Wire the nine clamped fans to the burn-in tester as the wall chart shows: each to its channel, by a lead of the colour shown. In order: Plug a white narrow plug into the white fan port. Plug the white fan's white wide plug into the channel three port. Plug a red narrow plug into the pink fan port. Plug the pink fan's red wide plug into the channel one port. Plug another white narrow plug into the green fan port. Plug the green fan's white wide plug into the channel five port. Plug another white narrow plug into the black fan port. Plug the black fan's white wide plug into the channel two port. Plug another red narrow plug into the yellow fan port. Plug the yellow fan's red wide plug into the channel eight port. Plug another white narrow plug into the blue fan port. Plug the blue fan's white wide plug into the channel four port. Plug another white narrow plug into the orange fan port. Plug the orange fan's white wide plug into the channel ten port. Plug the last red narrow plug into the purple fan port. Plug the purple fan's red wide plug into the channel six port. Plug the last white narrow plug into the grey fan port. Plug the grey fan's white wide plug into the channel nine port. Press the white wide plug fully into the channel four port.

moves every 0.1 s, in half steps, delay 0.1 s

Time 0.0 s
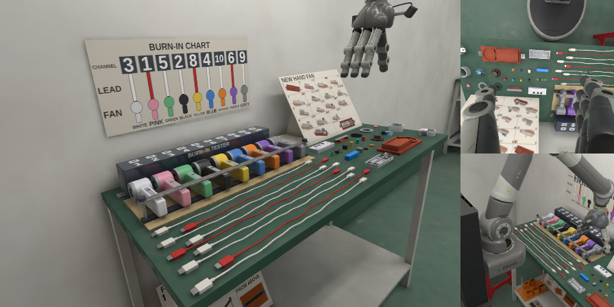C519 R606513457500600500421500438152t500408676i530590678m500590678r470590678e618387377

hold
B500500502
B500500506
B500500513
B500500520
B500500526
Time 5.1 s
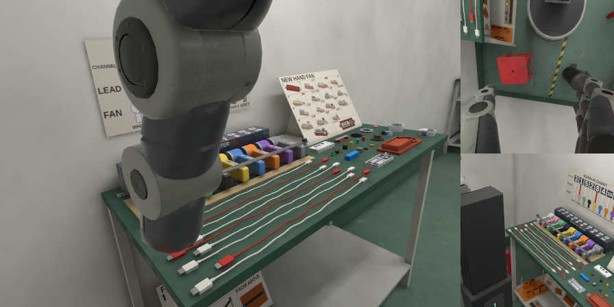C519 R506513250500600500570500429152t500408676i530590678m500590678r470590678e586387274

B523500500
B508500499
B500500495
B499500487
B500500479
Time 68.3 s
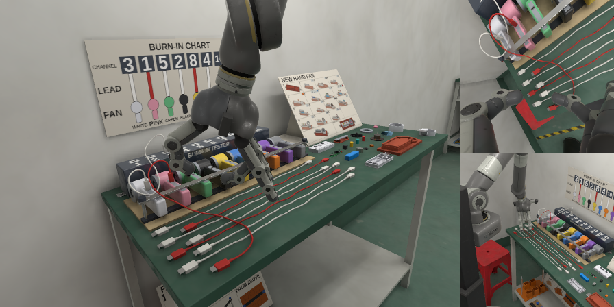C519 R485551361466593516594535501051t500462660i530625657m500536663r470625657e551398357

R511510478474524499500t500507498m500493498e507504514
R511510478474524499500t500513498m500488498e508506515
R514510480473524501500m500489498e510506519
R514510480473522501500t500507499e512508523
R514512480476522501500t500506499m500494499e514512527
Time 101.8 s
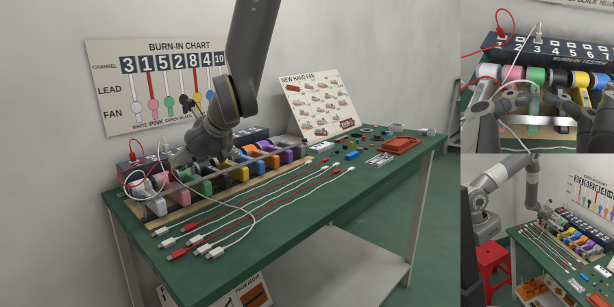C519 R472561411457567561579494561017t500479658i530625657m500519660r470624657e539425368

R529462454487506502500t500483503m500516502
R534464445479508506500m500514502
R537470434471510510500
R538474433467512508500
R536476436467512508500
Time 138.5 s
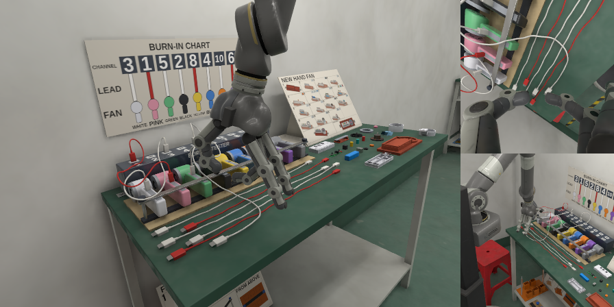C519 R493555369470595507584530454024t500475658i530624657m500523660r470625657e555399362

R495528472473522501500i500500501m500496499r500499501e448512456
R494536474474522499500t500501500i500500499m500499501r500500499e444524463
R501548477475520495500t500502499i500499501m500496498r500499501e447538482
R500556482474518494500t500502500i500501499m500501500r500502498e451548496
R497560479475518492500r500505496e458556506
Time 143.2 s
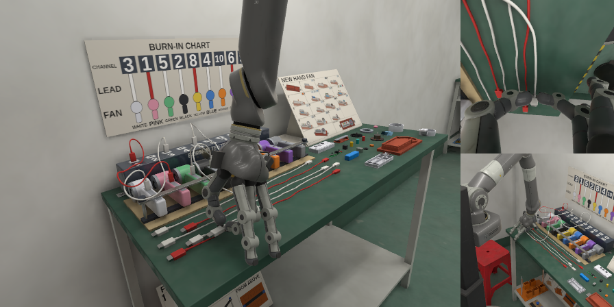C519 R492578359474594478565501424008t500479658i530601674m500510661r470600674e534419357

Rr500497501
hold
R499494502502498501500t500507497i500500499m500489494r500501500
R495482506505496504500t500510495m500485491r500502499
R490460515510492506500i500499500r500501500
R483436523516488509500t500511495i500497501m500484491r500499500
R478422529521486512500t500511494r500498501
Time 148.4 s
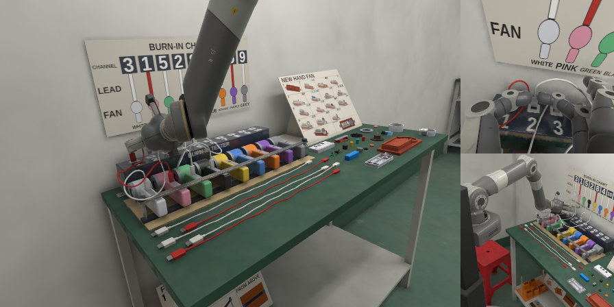C519 R435552436441534573575491565008t500479659i530595675m500510661r470595676e527447364

hold
hold
hold
R500502500
R497504500
R497508500
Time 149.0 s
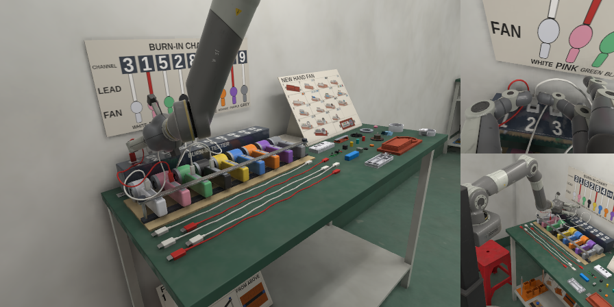C519 R435552436440534572574491566008t500479659i530595675m500510661r470595676e528446365

R500510500
R500510500
R500508500
R500506500
R500506500
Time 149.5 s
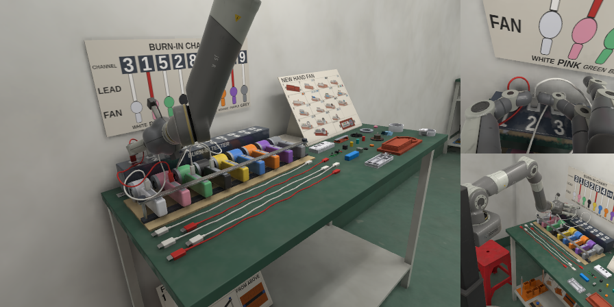C519 R435554436440534572574491566008t500479659i530595675m500510661r470595676e528449365

hold
hold
R501504498497500497500t500513493i500499501m500481488
R500504500492500494500t500514492m500480487
R500504503486502488500m500479487
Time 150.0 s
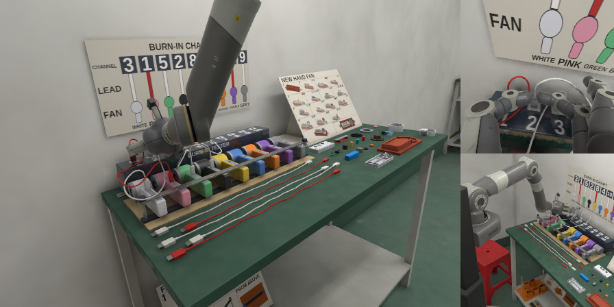C519 R435555436440535572574491566007t500479659i530595676m500510661r470595676e528449365

R502502501480504483500
R503502503478504479500
R503502503478502479500
R502504501477502481500
R505506504480504480500
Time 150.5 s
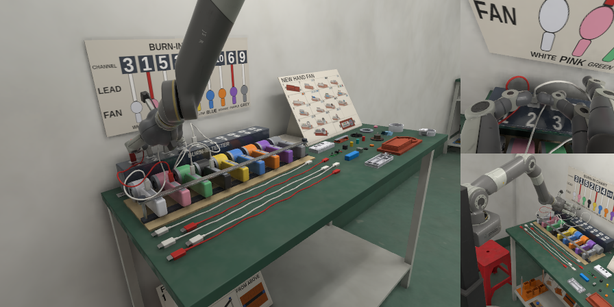C519 R435555436448555565574491566007t500479659i530595676m500510661r470595676e527441362

R503504503484502484500
R502504504489502488500e480504465
R502502504492502491500
R499502502495500493500e497504495
R499504502495500493500e509504521
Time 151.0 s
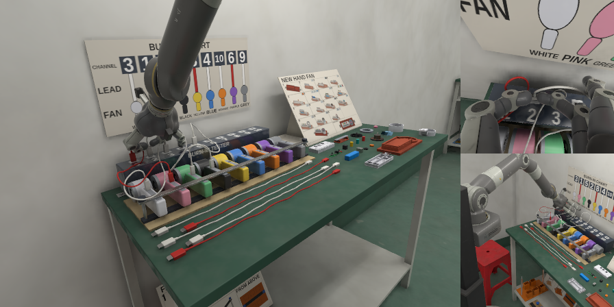C519 R435555436457570557575492566007t500479659i530595676m500509661r470595676e522440353

R500504503494500492500
R502502504491500492500
R502504504489502491500
R502508504489502488500
R504514501491500489500
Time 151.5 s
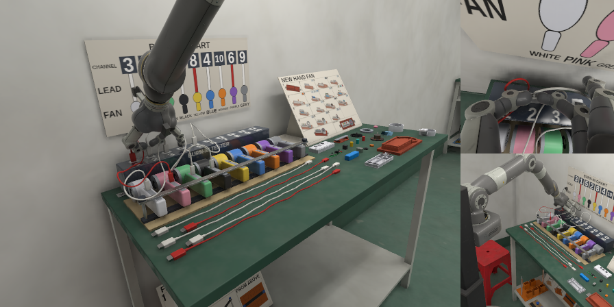C519 R435555437462577552575492566007t500479659i530595676m500509661r470595676e528441363

R506520502494500495500
R506526502
R506528502
R507530504
hold
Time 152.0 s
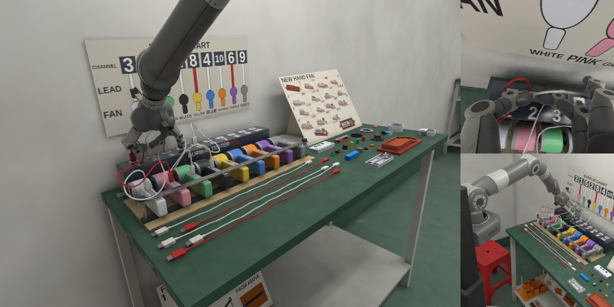C519 R435556436465580548574492566008t500479659i530595676m500510661r470595676e531444368

R506528502
R506528502
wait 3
R507530504
R509532505
R510536506
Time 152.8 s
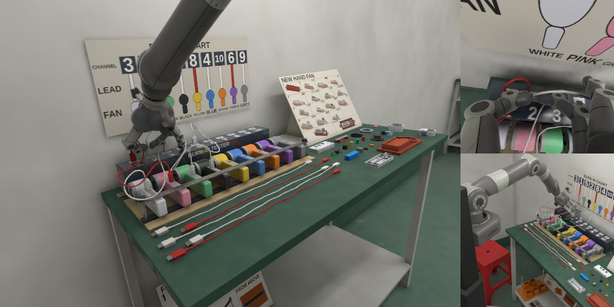C519 R435557437465580548574493566008t500478658i530595676m500510661r470595676e531444368

R510536506
R509532508
hold
hold
R508530506
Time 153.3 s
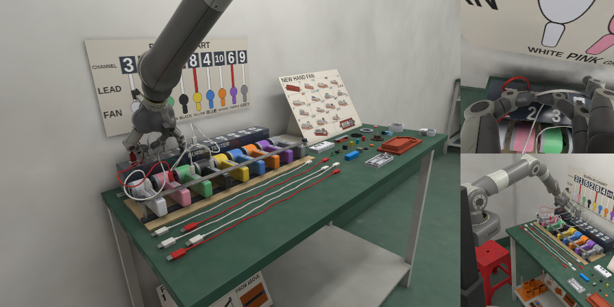C519 R435558437465580548574492566008t500479658i530595676m500510661r470595676e531445369

R506528505
R506524505
R505518504
R503512503
R502506501
R502502501
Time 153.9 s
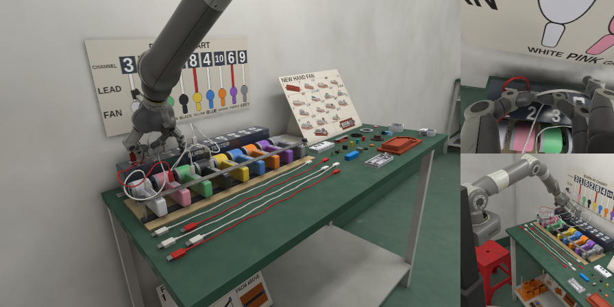C519 R435557437466581548574492566008t500479658i530595676m500510662r470595676e531444369

R500498500
R499496502
R499494502
hold
hold
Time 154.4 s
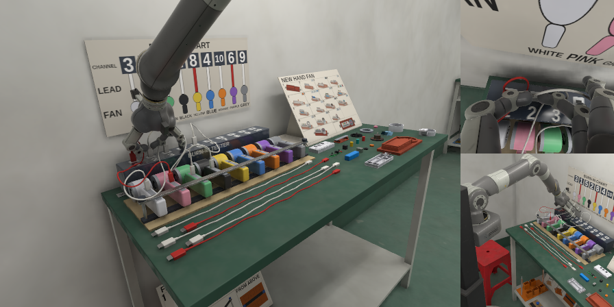C519 R435557437466581548574492566007t500479658i530595676m500510662r470595676e531444369

hold
R500498500t500515492m500478485
R500500500t500512494i500507497m500484488r500506497
Rt500506497i500517491m500496494r500517491
Rt500502499i500521488m500506498r500521488
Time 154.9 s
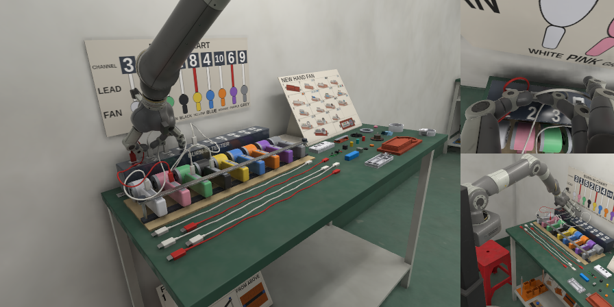C519 R435557437466581548574492566007t500479659i530598675m500510662r470598675e531444369

Rt500501499i500522485m500507498r500519488
Ri500515488m500507499r500512491
Ri500507494
Ri500505496r500505496
Rm500503501r500505496
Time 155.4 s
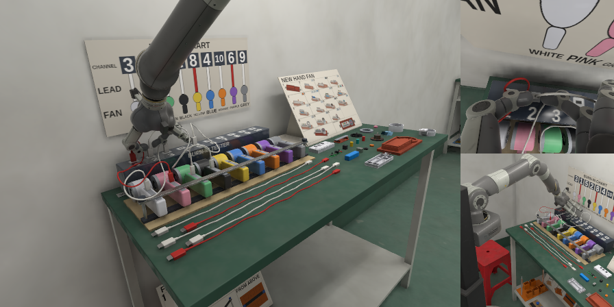C519 R435557437466581548574491566013t500481658i530621661m500517659r470621661e531444369

hold
hold
R502502501m500502501
hold
hold
R504496498m500501501
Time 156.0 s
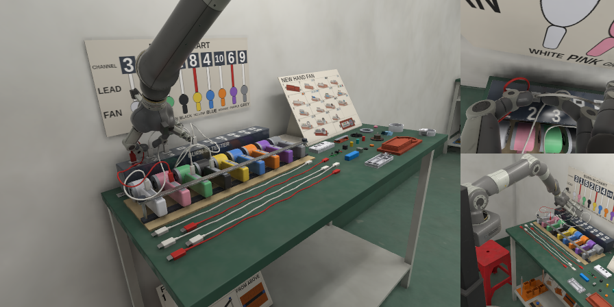C519 R435557437466581548574491566014t500480658i530625657m500518660r470624657e531444369

R508488494
R510478488
R511468483
R509462477499500502500m500499500
R506460471496500505500t500495500m500504500
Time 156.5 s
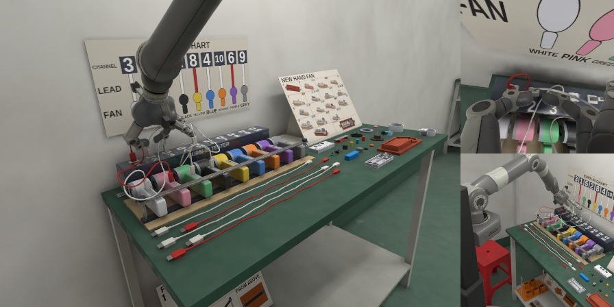C519 R437552434466581548574492566015t500480658i530625657m500519660r470624657e532438367

R497464466492500509500t500487500m500512499
R490468463488500514500t500481504m500519505
R487472460486500517500e511464491
R484474457484500518500m500509504
R485474456486500517500t500495502
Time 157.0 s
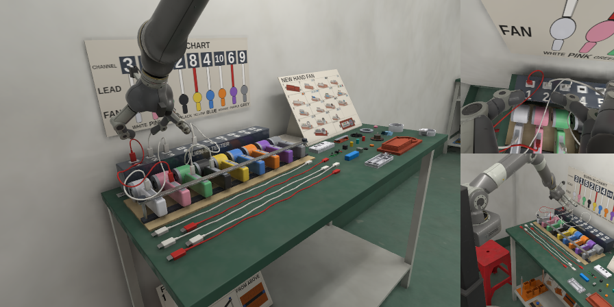C519 R435542423456580541575507566049t500464661i530625657m500536665r470625657e535425364

R484472457486500517500t500498501m500501500
R484474460486498517500
R487478463487498515500
R491484474491500511500
R493492484495500506500
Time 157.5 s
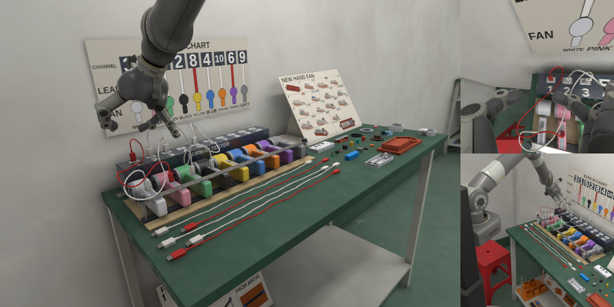C519 R431535412444577531572527564053t500461662i530625657m500537665r470625657e537417361

R497496495t500499501
R501500498499500502500
hold
R500500500
hold
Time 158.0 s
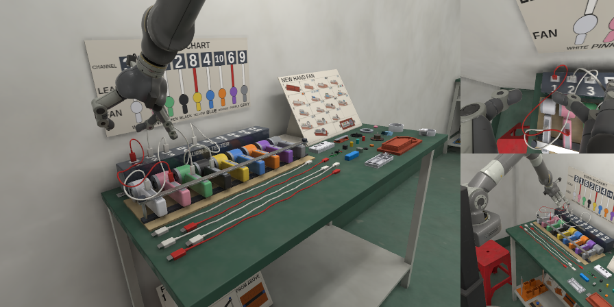C519 R430535411442576530571529564054t500460663i530625657m500537665r470625657e537416359

hold
R511498496503496497500t500508495m500493495
R523498491505492494500t500512495m500489495
R544496485511484491500m500489496
R562496479514478486500m500490499
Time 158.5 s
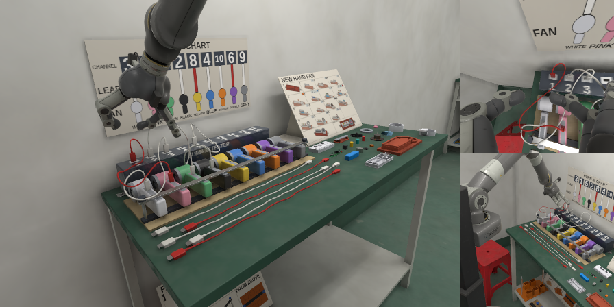C519 R434534410443577529569525568039t500468660i530625657m500530661r470625657e538414359

R570494473516476482500t500503499m500494500
R576496472516474482500t500502500m500495500
R577498474516474482500t500507500m500495499
R577500471517474480500t500504500m500496500
R579502475515476479500t500504500e517466470
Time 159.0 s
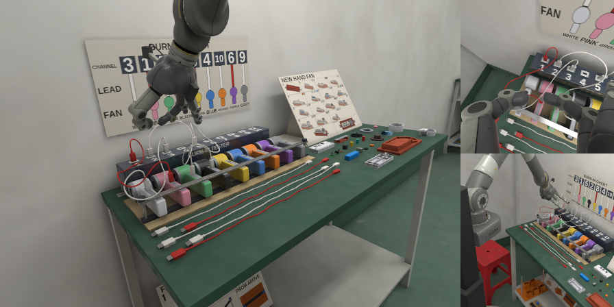C519 R454533403448581528552503585022t500475658i530625657m500520660r470625657e539402345

R582504480512476479500t500503500m500499500e526468488
R588510486510476479500t500500499i500499501m500498499e530470499
R588514486508478478500t500503498i500495504m500493497r500496503e533474510
R593516489505480475500t500500499i500499500m500498499r500499500e537476521
R595520494504482474500t500503499i500497502m500497498r500497502e526482509
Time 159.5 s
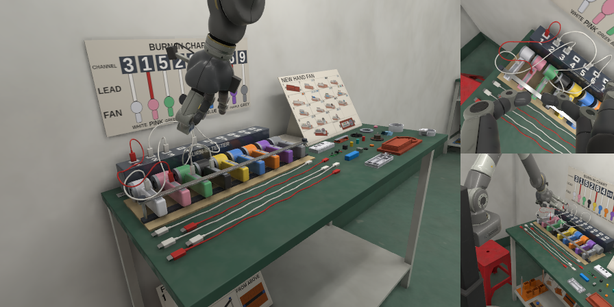C519 R477534398458587527531485594014t500478657i530622659m500515659r470622659e544394339

R601524499502482476500t500501501i500503497m500504502r500503498e508490494
R604530501499484476500e494498485
R601530502498484475500e492502488
R602530503499484473500e488506490
R604528504499484473500i500501500
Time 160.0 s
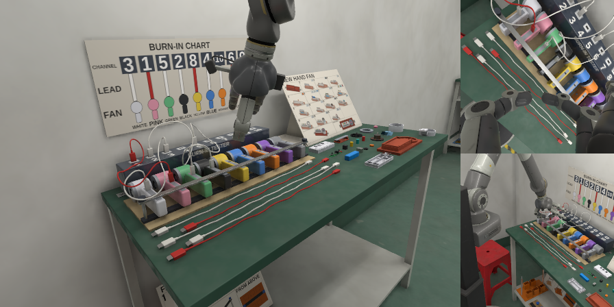C519 R505541398475594522510479597016t500479658i530624657m500518660r470625657e548391339

R602528503499484473500
R601528504499486473500
R601530504499486473500
R601528504501484474500
R601528504499484473500
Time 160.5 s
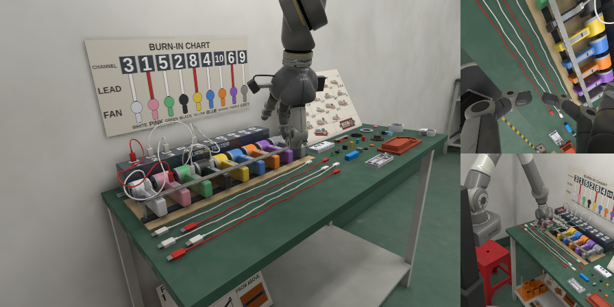C519 R534549399496598520490480597016t500479658i530625657m500518660r470625657e545393339

R598528505498486475500
R594530504499486476500
R590532505498486477500
R585534504497490479500
R576536506496492481500
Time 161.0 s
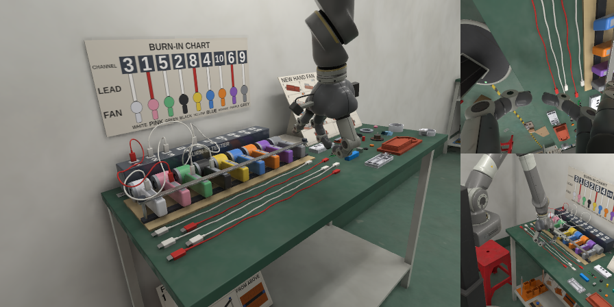C519 R561557400514597519473486595016t500479658i530625657m500518660r470625657e542399346

R569538506494494482500
R562540508493496486500
R556540508492498488500
R553540508492498488500
R546538508493498489500
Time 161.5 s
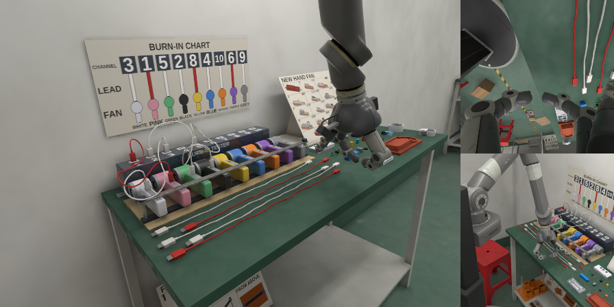C519 R579568402528595513467496594016t500479658i530625657m500518660r470625657e539411356

R533528504496500492500
R520516504498500496500
R510506501
hold
hold
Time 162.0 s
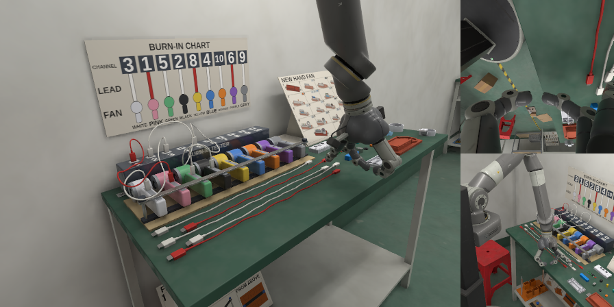C519 R586573403532594511466501594016t500479658i530625657m500518660r470625657e537419362

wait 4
R498498499
hold
hold
hold
R500508500498500499500
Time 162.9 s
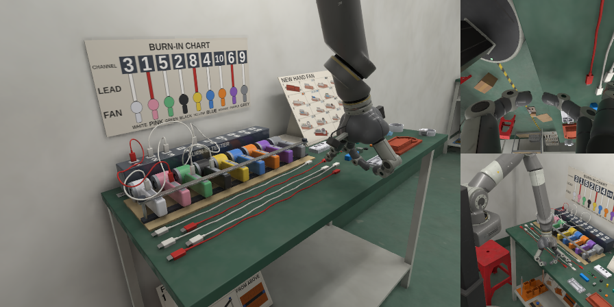C519 R586573403532594511466501594016t500479658i530625657m500518660r470625657e537419362

R501518498
R501528498
R503532497
R503528497
R501522498500500500500
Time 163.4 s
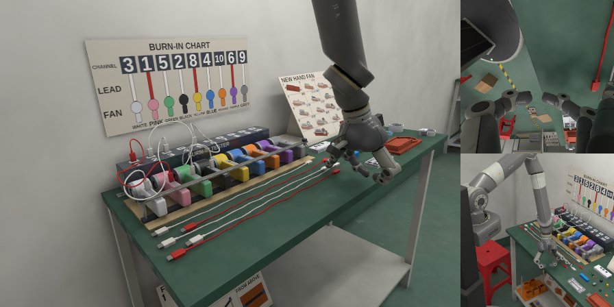C519 R586579403533594510466502594016t500479658i530625657m500518660r470625657e536424365

R506516492
R511510483i500502498
R517502477
R518492479i500502498
R504476495i500499501
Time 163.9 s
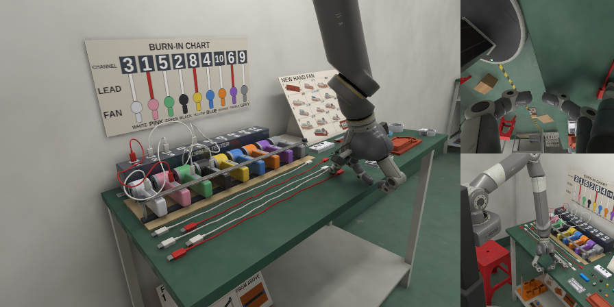C519 R588582399533594510466502594016t500479658i530626656m500518660r470625657e539425369

R487464518
R473470538502496501500
R466482552506492502500i500499501
R463494563509490502500
R459502564510490503500
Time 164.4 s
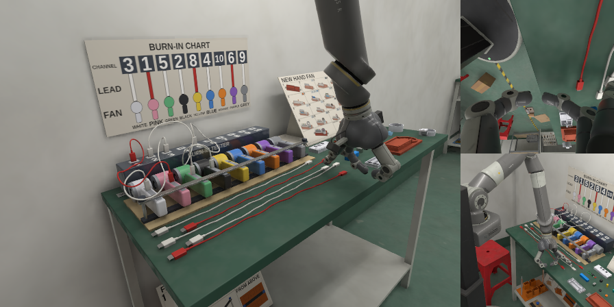C519 R584576406531594513463499593016t500479658i530625656m500518660r470625657e538421364

R459504564510490503500
R464502561509490505500
R474502543507492504500
R482500527506494502500
R490500512
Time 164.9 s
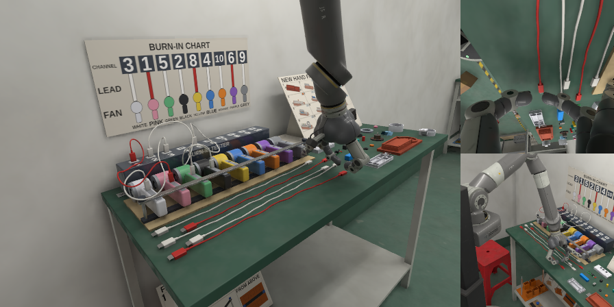C519 R574576422527594523456491589016t500479658i530625657m500518660r470625657e536424365

hold
hold
hold
R503504500502496501500
R503510500502490501500
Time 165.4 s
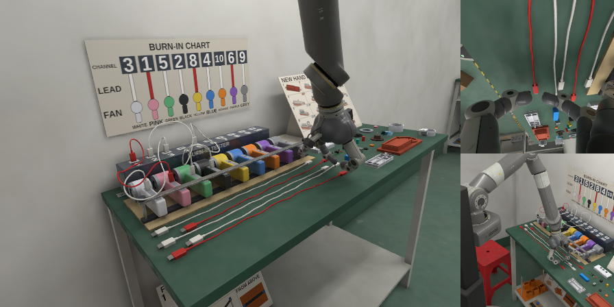C519 R573576424526593525454490588016t500479658i530625657m500518660r470625657e536424365

R503520500500482500500
R501526498500476500500
R501524498502480501500
R500520500500488503500
R500516500e522504524
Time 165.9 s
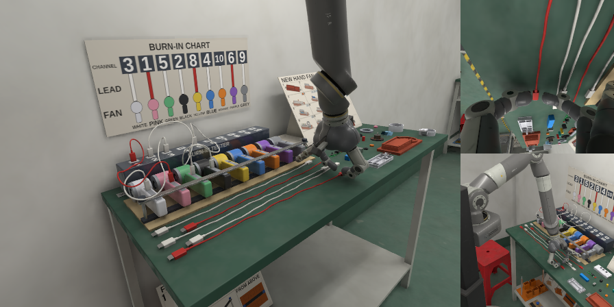C519 R574582424522593529441489580016t500479658i530625657m500518660r470625657e543425373

R500512500
hold
R498506499t500500501
hold
Rt500504502m500495500
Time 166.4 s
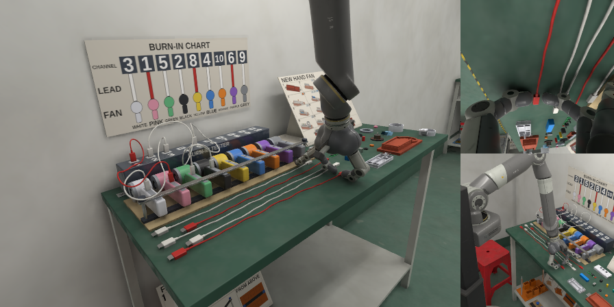C519 R574584424520593529439489579015t500480657i530625657m500518660r470625657e546425376

R497506500
Rm500495500
Rt500503501m500495500
Rm500495500
R499506502t500498501m500499499
Rt500499500i500498501m500497498r500499501
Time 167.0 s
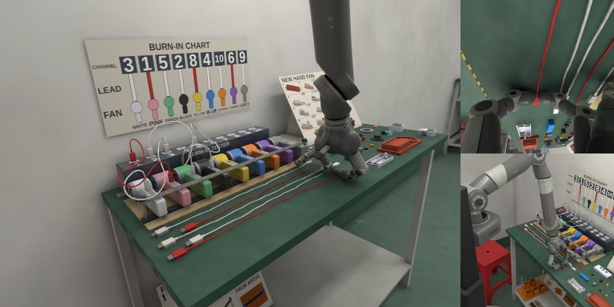C519 R574584423520594529439489579005t500484657i530625657m500513661r470625657e546425376

Rt500501499i500495505m500495496r500495504
R499504502t500501500i500493506m500496498r500492506
R500502500t500502500i500492506m500495498r500492507
R500496500i500492506r500492506
R500490500i500492506m500494497r500492506
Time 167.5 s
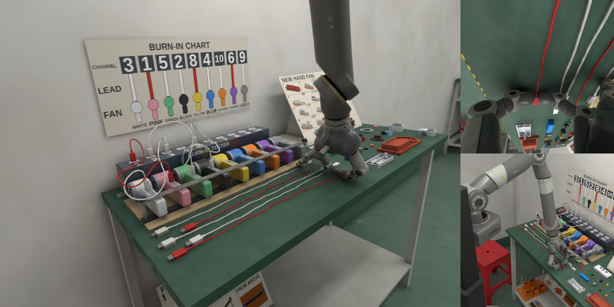C519 R574584423520594529439489579005t500483657i530617663m500512660r470617663e546425376

R500482500t500503499i500492505m500494497r500492506
R500476500i500492505m500496498r500492505
R500478500t500502499m500497499r500497502
R500484500r500503498
R500490500i500501500r500503498
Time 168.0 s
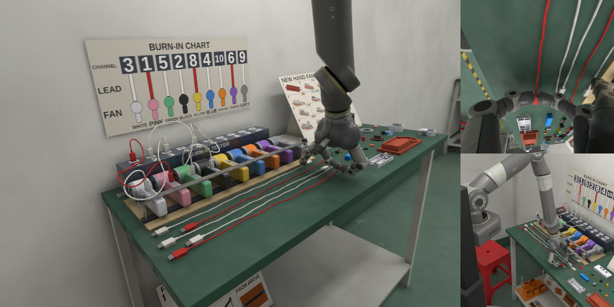C519 R574579423520594529439488579005t500483658i530607670m500511660r470607671e546421374

R500496500i500502499r500503498
Ri500503498r500503497
Rr500502498
hold
R503494500501500498500t500504499i500499500m500495497r500497502
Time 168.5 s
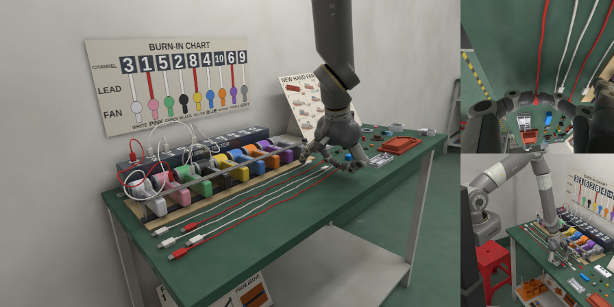C519 R573578423520593529439488579005t500483658i530609669m500511660r470611667e546420373

R505484497503502500500t500504498i500494504m500494496r500492505
R508468491506506500500i500492505m500493496r500492505
R514448486507508498500t500505498i500492505r500492505
R520434480507512498500i500494503m500492496r500492504
R525428477510514498500t500506497i500495502m500491495
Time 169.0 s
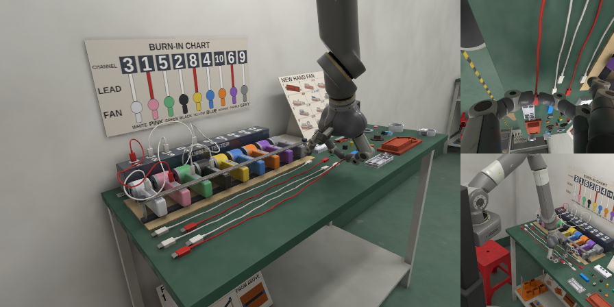C519 R576569421522592532443485581005t500483658i530601673m500511660r470603673e545415368

R533428473513518500500t500507496i500496502m500489494r500495502
R540430468514522502500t500508495i500496502m500488493r500496502
R540434465516526503500t500509495m500487493
R530440468518526507500t500510494m500486492
R502454479515522513500
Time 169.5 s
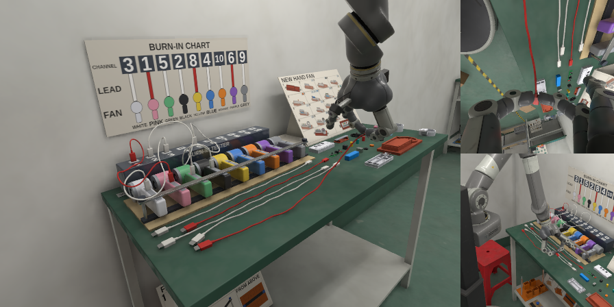C519 R585549413527588539461473588004t500483658i530596676m500511660r470595676e547399353

R467470493513518522500
R438482505512514526500i500499500
R422490512512510529500t500508495m500488493r500499500
R415492514513508532500m500489494
R413492513513510534500m500488493
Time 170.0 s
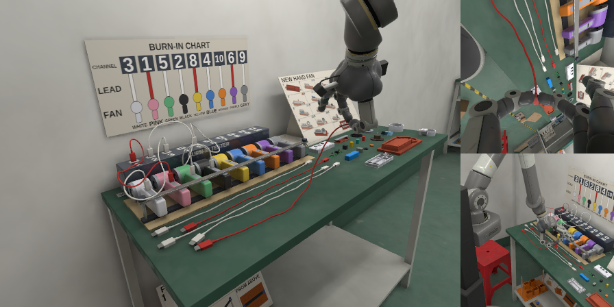C519 R571543413513587548482455587004t500483658i530594676m500511660r470594676e558389350

R413490513513510534500t500509494m500486492e544494532
R412490514513508534500t500510494e535500533
R412492514513508534500
R412494514513508534500
R412492514513508534500
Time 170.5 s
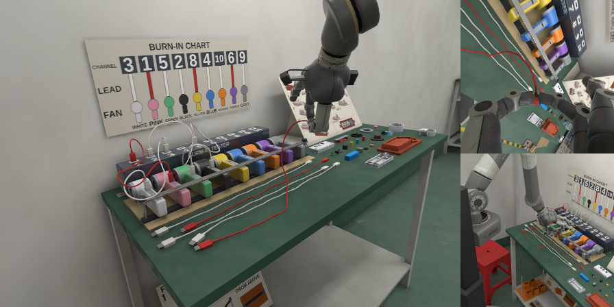C519 R547540417491581558507443582004t500483658i530594676m500511660r470594676e566388357

R412492514513508534500
R416496513512508536500
R420498514512508536500
R427502515510508535500
R433506514507508535500
